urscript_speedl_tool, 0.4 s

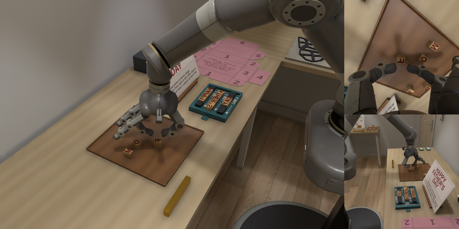R -45 642 696, -6 100 0, -100 -6 1, 23, tips 0 -24 158, 30 124 157, 0 22 161, -30 124 157. Camera 697, 0 63 78, 100 0 0

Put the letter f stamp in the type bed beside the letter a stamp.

speedl(in_tool([0.011, -0.005, 0.056, 0.00, 0.00, 0.00]), a=5)
rq_move(226)
set_thumb([0.000, 0.011, 0.000])
set_index([0.000, 0.000, 0.000])
set_middle([0.000, -0.013, 0.000])
set_ring([0.000, 0.000, 0.000])
